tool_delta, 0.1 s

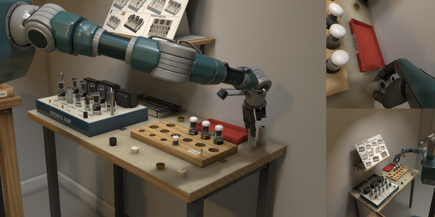R 299 495 1295, 18 98 -1, 3 1 100, 19, tips 15 30 124, 24 64 126, 7 64 125, -10 41 58, -20 38 54. Base. Camera 1361, 0 31 95, 100 -1 0

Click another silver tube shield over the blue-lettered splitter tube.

R518509460500498500485t503529488i497484495m499485494r500500499l501500500 B500500500
